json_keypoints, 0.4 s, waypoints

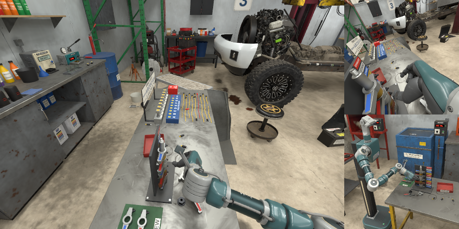R 580 -34 997, 55 54 -64, 70 -71 0, 26, tips 15 18 124, 15 75 126, 6 43 74, -10 40 66, -21 39 60. Base. Camera 142 -4 1509, 84 0 -55, 0 -100 0
{"arm": {"points": [514.6, -98.7, 1074.1, 564.0, -17.8, 997.0, 596.4, -50.6, 997.1], "thumb": [15.0, 18.1, 124.3], "index": [15.3, 75.0, 125.6], "middle": [6.1, 43.5, 74.0], "ring": [-9.8, 40.1, 65.8], "little": [-21.0, 38.9, 60.0]}, "base": [0.0, 0.0, 0.000]}

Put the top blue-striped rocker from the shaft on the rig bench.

{"arm": {"points": [489.0, -54.4, 1146.1, 549.0, 18.9, 1069.0, 576.5, -18.0, 1069.0], "thumb": [14.6, 18.1, 124.3], "index": [15.3, 74.8, 125.5], "middle": [6.1, 43.6, 74.2], "ring": [-9.8, 40.1, 65.7], "little": [-20.9, 39.2, 59.8]}, "base": [0.1, 0.0, 0.000]}
